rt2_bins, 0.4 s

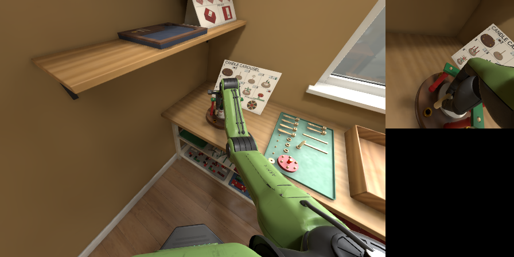R 740 -216 161, 1 1 -100, 99 -15 1, 2, tips 15 35 125, 16 60 126, 7 44 69, -10 41 61. Base. Camera 129 -8 642, 68 -6 -73, -9 -100 0

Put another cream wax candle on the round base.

0 128 128 92 127 128 129 255 128 128 128 128 128 128 128 128 128 128 128 128 128 128 128
